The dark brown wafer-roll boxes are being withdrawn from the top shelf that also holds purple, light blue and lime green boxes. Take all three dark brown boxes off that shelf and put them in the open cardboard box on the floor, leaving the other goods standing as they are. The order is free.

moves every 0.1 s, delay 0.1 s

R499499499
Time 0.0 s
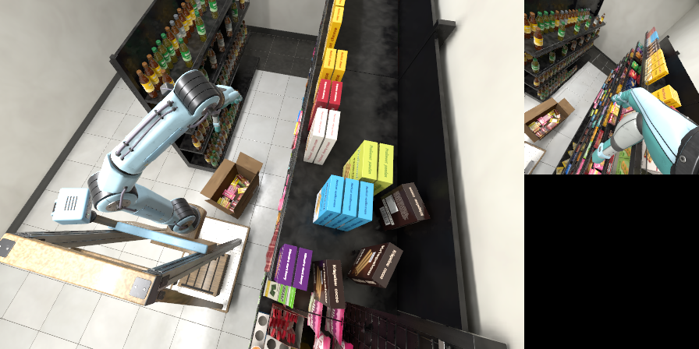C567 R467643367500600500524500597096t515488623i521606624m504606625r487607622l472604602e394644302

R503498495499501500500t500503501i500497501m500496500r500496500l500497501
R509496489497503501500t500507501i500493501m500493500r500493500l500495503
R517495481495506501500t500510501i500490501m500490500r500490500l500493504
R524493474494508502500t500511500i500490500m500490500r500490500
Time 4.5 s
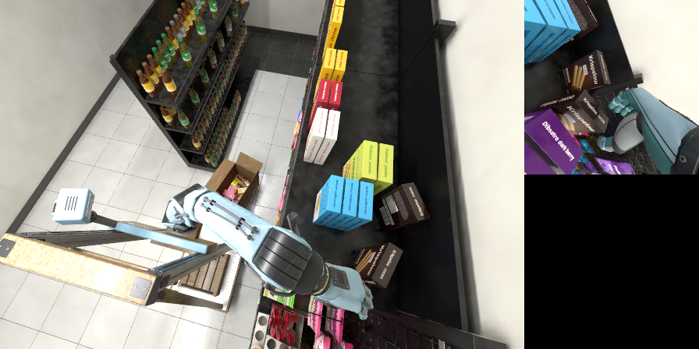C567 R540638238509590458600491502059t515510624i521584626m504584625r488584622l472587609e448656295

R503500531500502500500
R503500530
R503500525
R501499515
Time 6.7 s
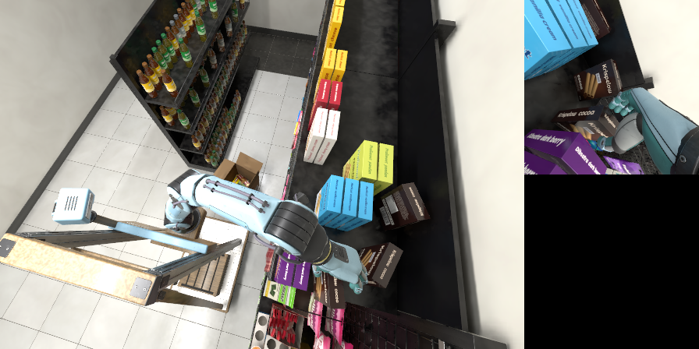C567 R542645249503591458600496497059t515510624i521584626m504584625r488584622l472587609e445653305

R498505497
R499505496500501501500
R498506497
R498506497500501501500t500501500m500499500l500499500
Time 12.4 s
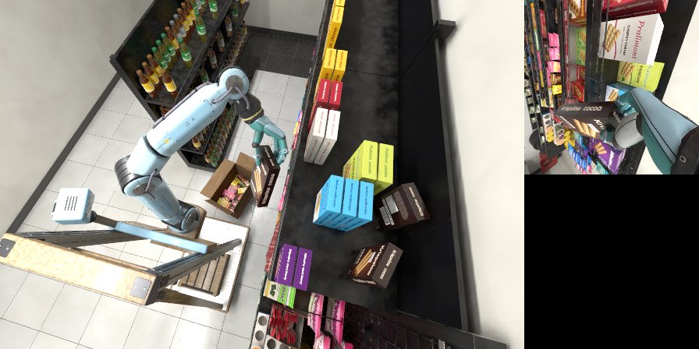C567 R501649327492567426591535522030t515522624i520567626m504567625r487566622l472565610e409644313

R476555529502501507500
R476555528501501506500
R476556528501500505500
R476556527501500505500
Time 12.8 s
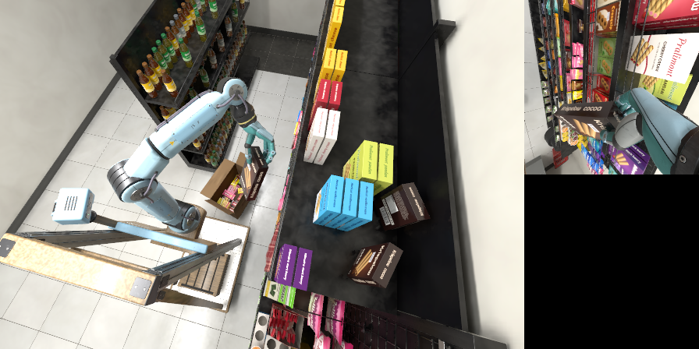C567 R493668337485567428588542521030t515522624i520567626m504567625r487566622l472565610e406644309

R476556526502500505500
R477557527502500505500
R477557526502500504500
R476557526501500504500
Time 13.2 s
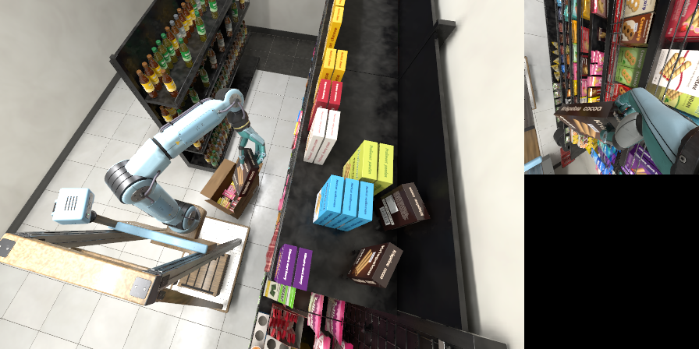C567 R485688347481567428585547522030t515522624i520567626m504567625r487566622l472565610e406644308

R476556525501500504500
R476557525501500504500
R476557525502500504500
R477557525502499504500
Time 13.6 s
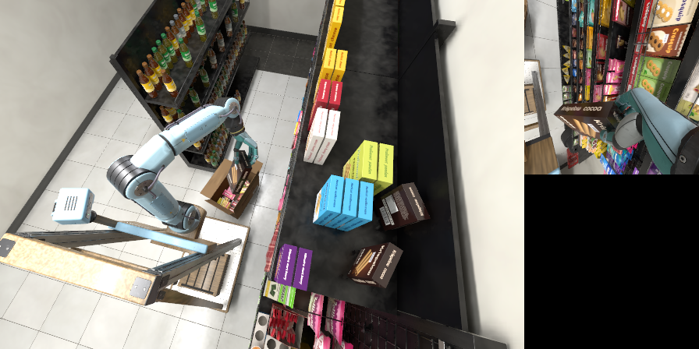C567 R477709356478567429583551523030t515522624i520567626m504567625r487566622l472565610e406644312

R476557524502499504500
R476557524501499504500
R477558524501500504500
R477558524501500504500
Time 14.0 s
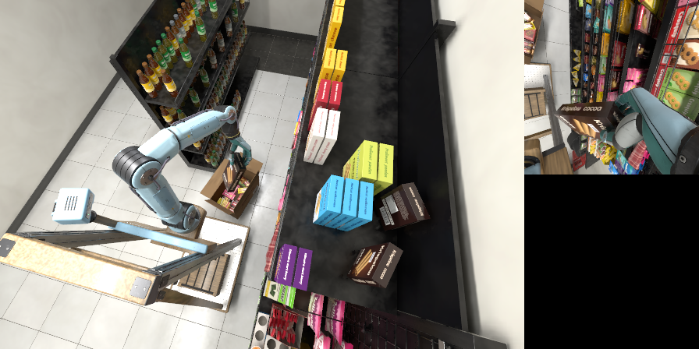C567 R469729365476567430580555524030t515522624i520567626m504567625r487566622l472565610e408645321

R477558524502499504500
R477558523502499504500
R477558522502499505500
R477558522501499505500
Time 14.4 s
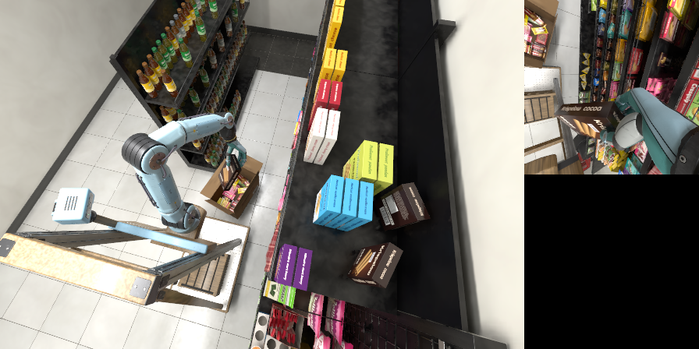C567 R461750374473566430577559526030t515522624i520567626m504567625r487566622l472565610e410647334

R477558522501499505500
R477559521500499505500
R478559521500499505500
R480555519500498504500
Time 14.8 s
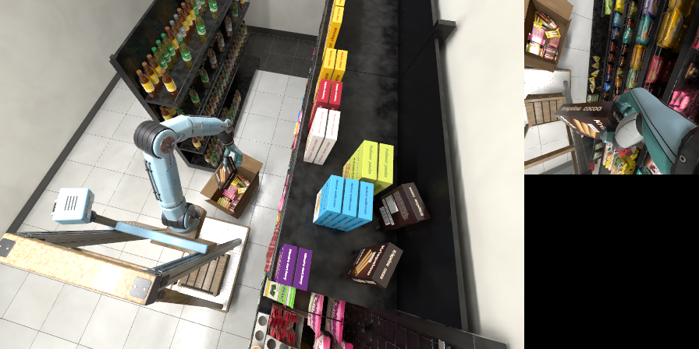C567 R453771382470565430573563527030t515522624i520567626m504567625r487566622l472565610e412653351

R481551517500498504500
R484543514500499504500
R487535511
R492521506500500502500
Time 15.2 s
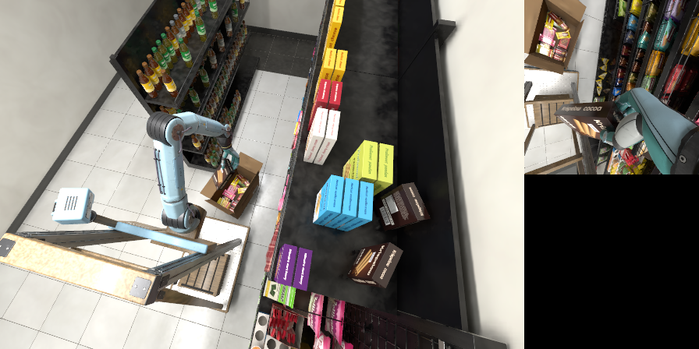C567 R446790388468562429569567528030t515522624i520567626m504567625r487566622l472565610e414662366

hold
hold
hold
hold
hold
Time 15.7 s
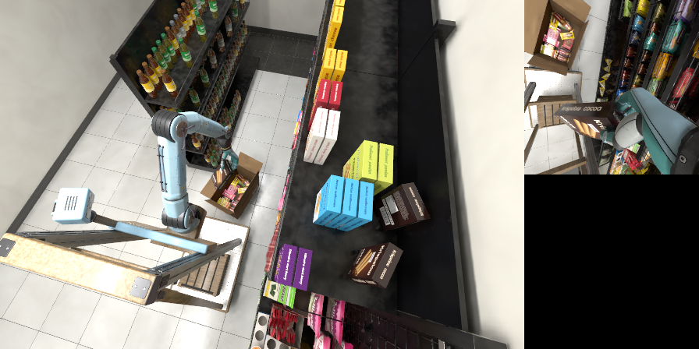C567 R444795390467562429568568528030t515522624i520567626m504567625r487566622l472565610e415665371

R501499499
R501499498t496516497r501498500l500498499
hold
hold
hold
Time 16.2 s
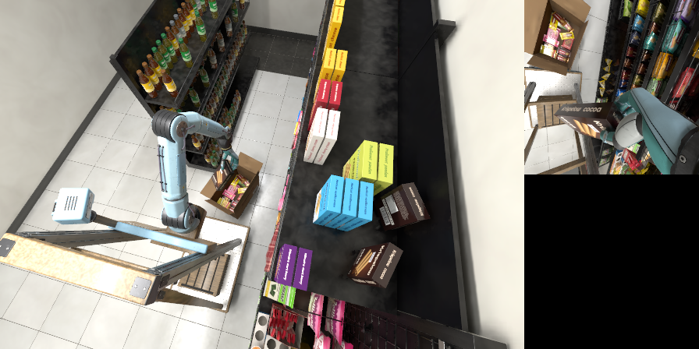C567 R444795390467562429568568528030t514522625i520567626m504567625r488566622l472565609e415665371

hold
R500501500t498517496i500492498e496502502
R500504500e496505503
R500508500e497509503
R500512499e499512502
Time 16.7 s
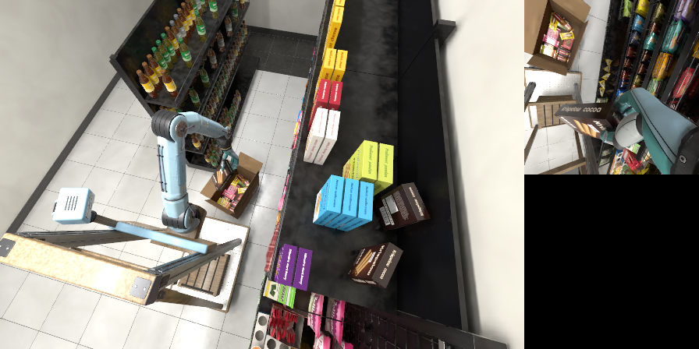C567 R445796390467562429568568528030t514522625i520567626m504567625r488566622l472565609e414665371

R499515499e499516501
R499519500e499519502
R499523500e499522503
R500527500e500525505
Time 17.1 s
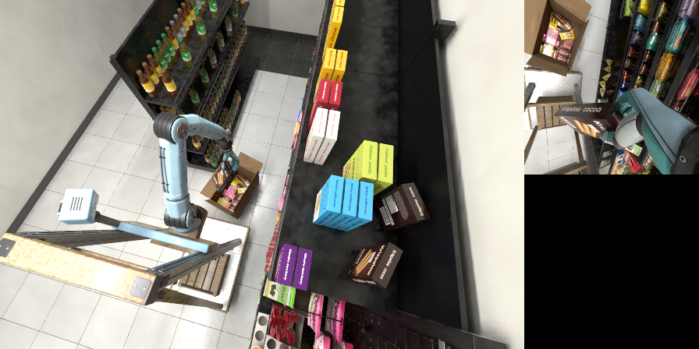C567 R445801390467562429568568528030t514522625i520567626m504567625r488566622l472565609e414671372

R500530499e500527506
R500530499e500527506
R499527499e500526504
R499526500e500525503
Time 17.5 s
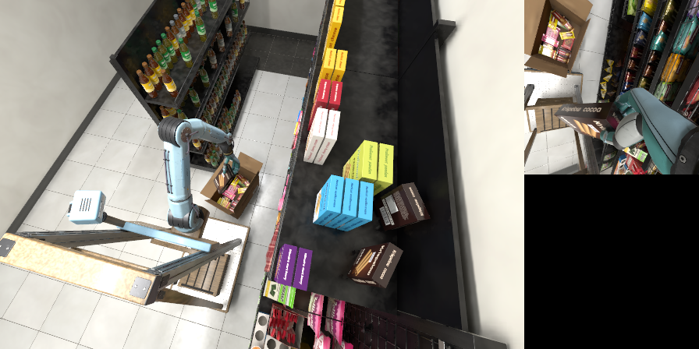C567 R445812390467562429568568528030t514522625i520567626m504567625r488566622l472565609e414680374

R500524500e500524502
R500525500t499517496l501499500e500524503
R500525499e500524503
R499524499e500524502
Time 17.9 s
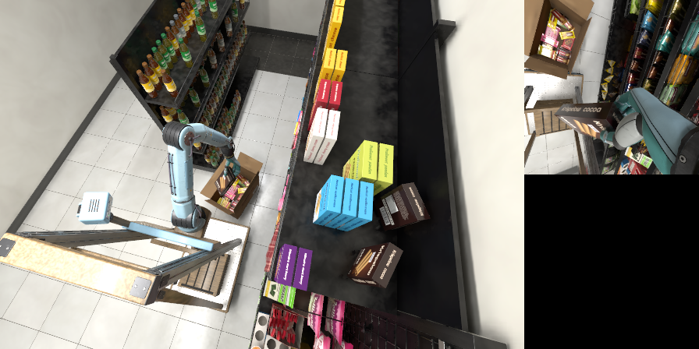C567 R445821390467562429568568528030t514522625i520567626m504567625r488567622l472565609e414689375

R499524499e500524502
R499525499e500524503
R500525499e500524503
R500524499e500524502
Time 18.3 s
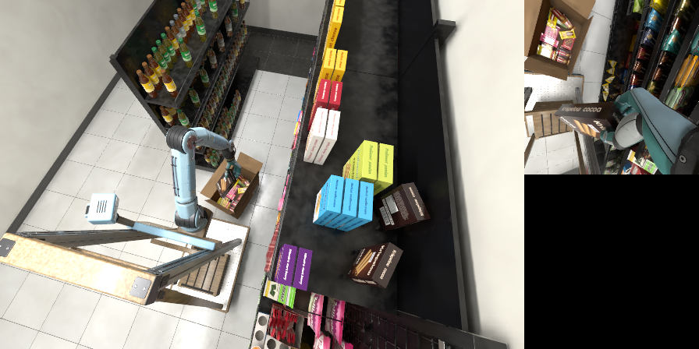C567 R445830390467562429568568528030t514522625i521567626m504567625r488567622l472565609e414697377

R500525500e500524502
R500525500e500524502
R500524499e500524502
R499523499e500523501
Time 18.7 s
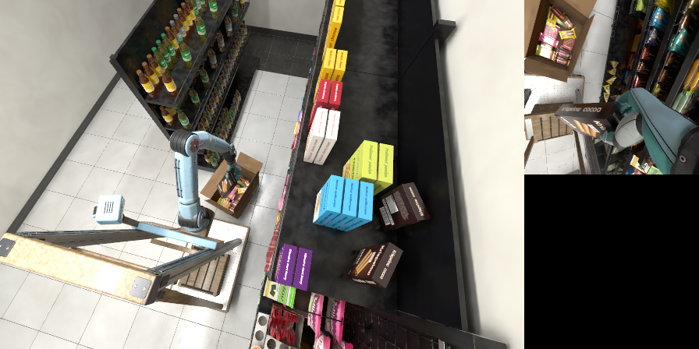C567 R445839390467562429568568528030t514522625i521567626m504567625r488567622l472565609e414706378

R499525499e500524503
R499525500t500517496m500497499r500497499e500524503
R500525499e500524503
R500523499e500523502
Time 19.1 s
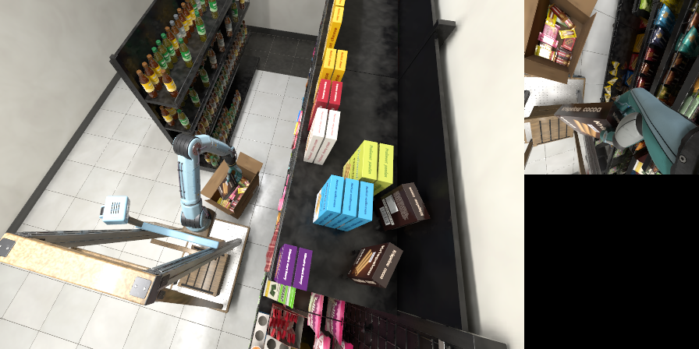C567 R445848390467562429568568528030t514522625i521567626m504567625r488566622l472565609e414715379

R500523499e500523502
R499525499e500524503
R499525499e500524502
R499525499e501525502
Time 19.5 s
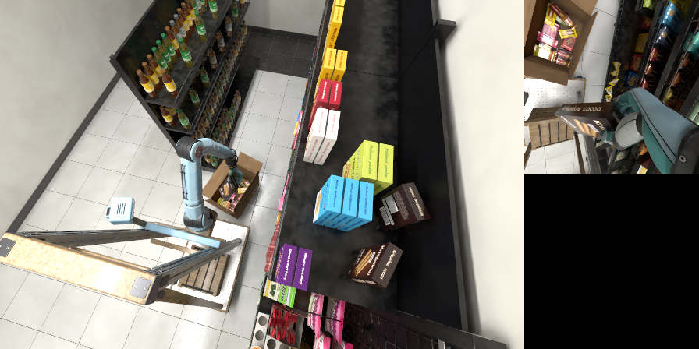C567 R445857390467562429568568528030t515522625i521567626m504567625r488566622l472565609e414723379

R500525500e501525502
R500526500e500525503
R500525500e500525503
R499524499e500524502
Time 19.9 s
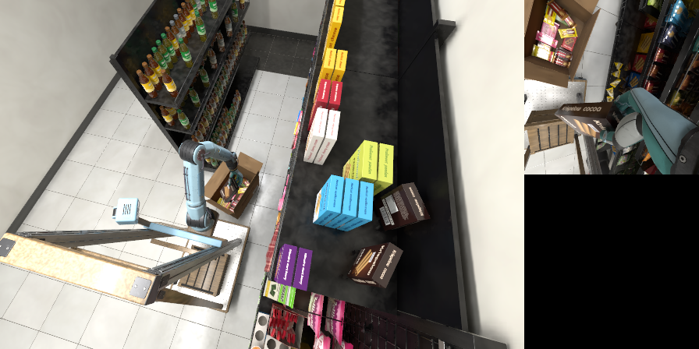C567 R445867390467562429568568528030t515522625i521567626m504567625r488566622l472565609e414732380

R499525499e500524503
R499524499e500524502
R500524499e500524502
R500525499e500524502
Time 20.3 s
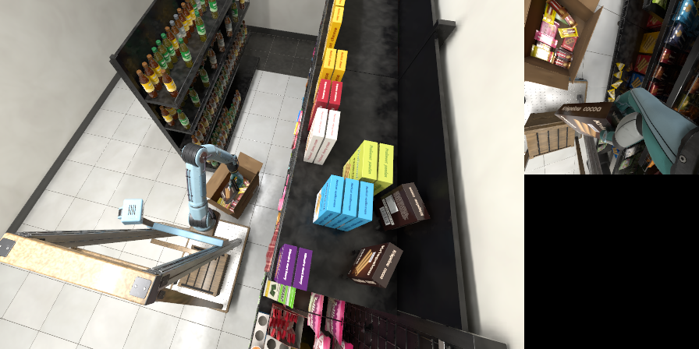C567 R445876390467562429568568528030t515522625i521567626m504567625r488566622l472565609e414740381

R500525499e500525503
R499525499e500525503
R499525499e500524502
R499524499e500524501
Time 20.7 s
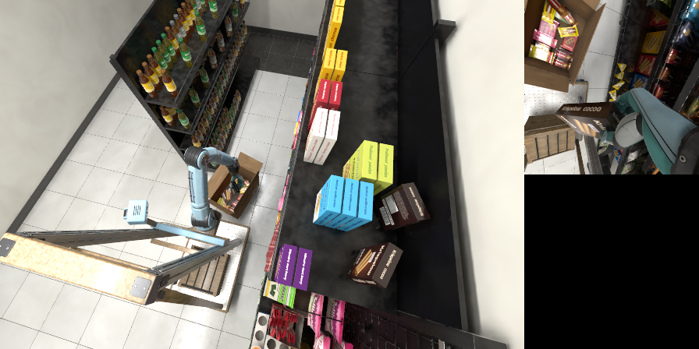C567 R445885390467562429568568528030t515522625i521567626m504567625r488566622l472565609e414749382

R500521499e500522499
R500517499e499519497
R500513499e499515498
R499509499e499510499
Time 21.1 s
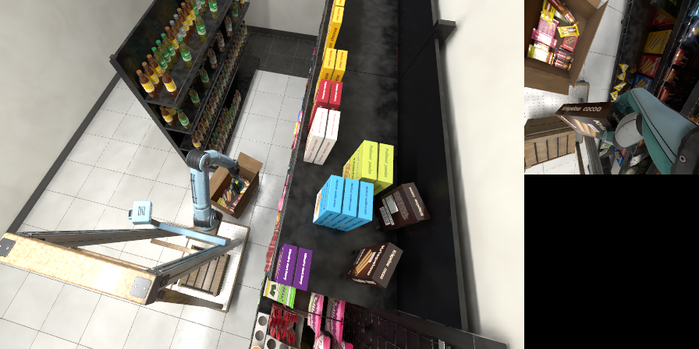C567 R445893390467562429568568528030t515522625i521567626m504567625r488566622l472565609e414757382

hold
hold
R500500499
hold
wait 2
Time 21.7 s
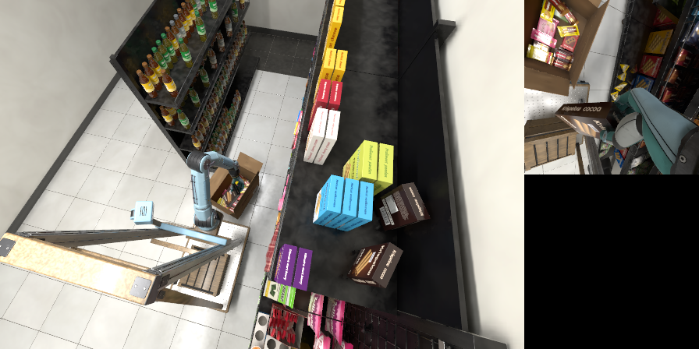C567 R445895390467562429568568528030t515522625i521567626m504567625r488566622l472565609e414760382

R500502500
R500508500e499509502
R500517500e498518503
R499526500e498525505
R499531500e500529508
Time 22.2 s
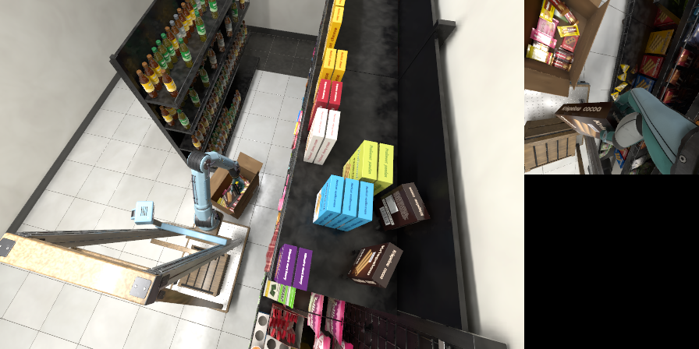C567 R445898390467562429568568528030t515522625i521567626m504567625r488566622l472565609e414762383

R500530500e500528507
R500527500e500527505
R500525499e500525503
R499522499e499523501
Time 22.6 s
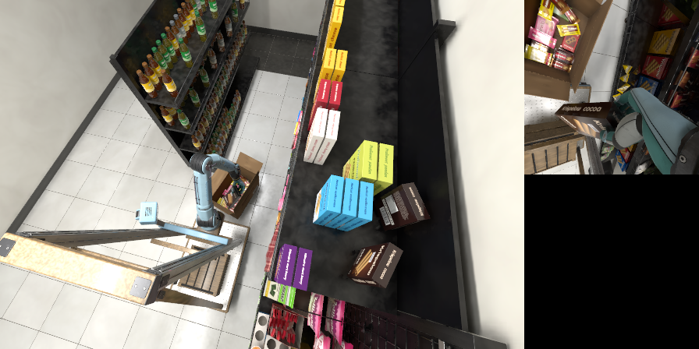C567 R445909390467562429568568528030t515522625i521567626m504567625r488566622l472565609e414772385

R499516498e498518496
hold
hold
hold
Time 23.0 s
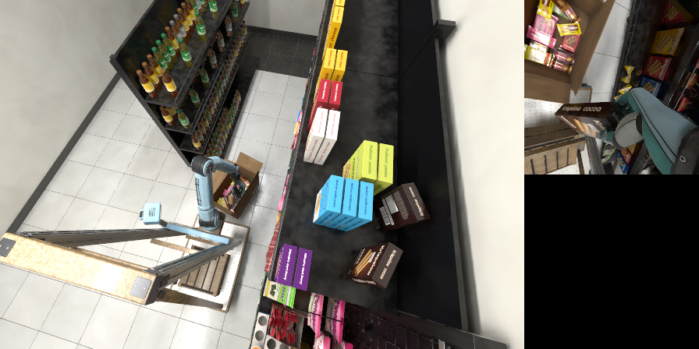C567 R444915390467562429568568528030t515522625i521567626m504567625r488566622l472565609e413779385

hold
R498508504499500501500
R496517509499499502500t498517495i501493498r500498499l499499500
R493527515498499503500
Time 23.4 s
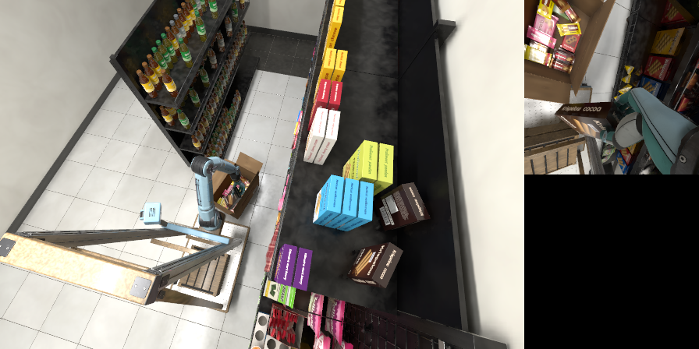C567 R444916390467562429567568528030t515522625i521567626m504567625r488566622l472565609e413779385

R491533518498499504500
R490540522497499505500
R489545524497498506500
R488550527497498507500
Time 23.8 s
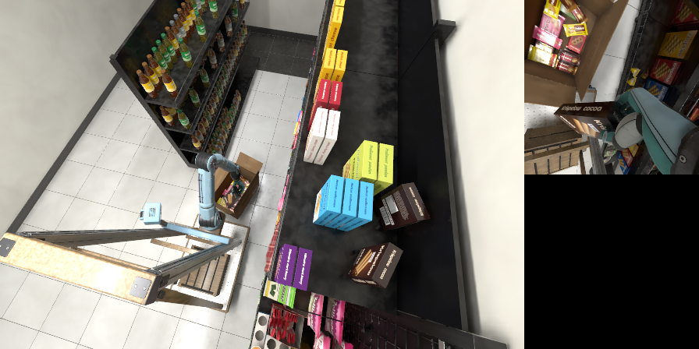C567 R442927396465558426564572527030t515523624i522568625m504567625r488567622l471565609e416788398

R487553529498498507500r500498500l501498500
R486556530498498507500
R486557530498499508500
R486557529499499508500
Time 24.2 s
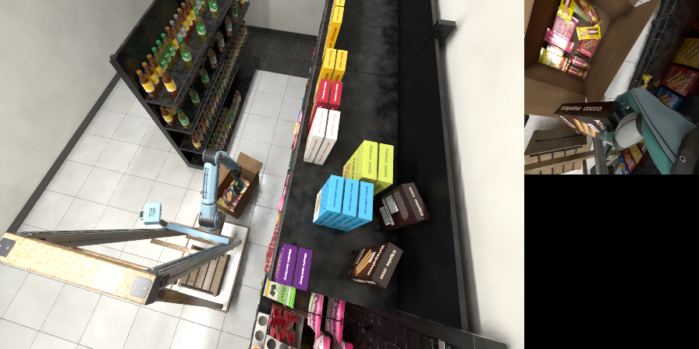C567 R437945406463552423557578525030t515523624i522568625m504567625r488567622l472565610e421805413

R486557528499499508500
R487558527500499508500
R489559526500499508500
R492560524500500507500
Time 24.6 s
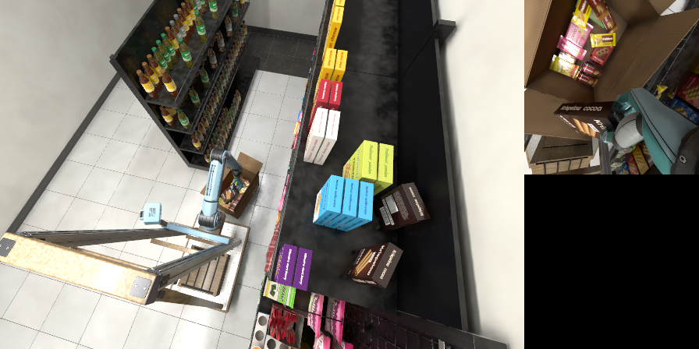C567 R432965416459546421548584525030t515523624i522568625m504567625r488567622l472565610e427826425

R493561522500500505500
R495562519500500504500
R496562517500500503500
R497563514501500503500
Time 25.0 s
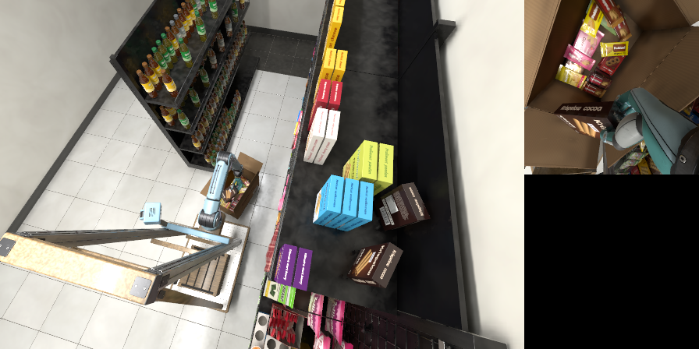C567 R430987424456543421542587524030t515523624i522568625m504567625r488567622l472565610e431848431

R496563512
R495563509501500502500
R495563508501500502500
R495560506
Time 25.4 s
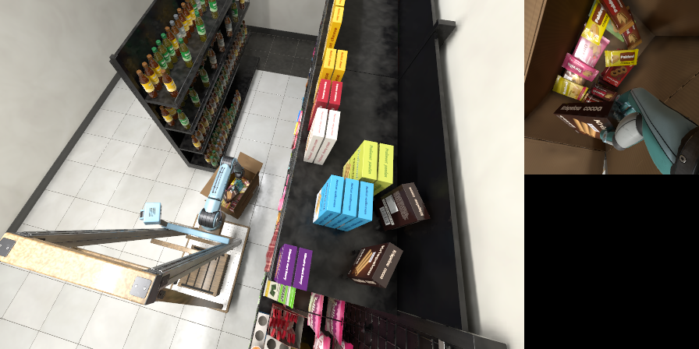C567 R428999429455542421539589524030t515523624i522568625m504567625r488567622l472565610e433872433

R496556504502500501500
R496550502
R498544501
R499537500t498516496i499492498r500497499l502498499
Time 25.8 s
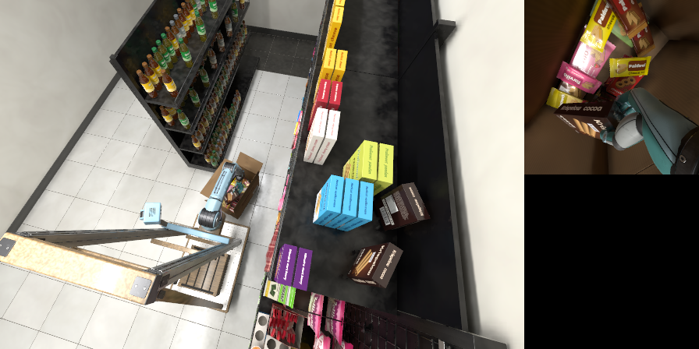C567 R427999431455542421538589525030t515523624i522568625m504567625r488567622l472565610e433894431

R499530500
R500523500
R500516500
R500509500
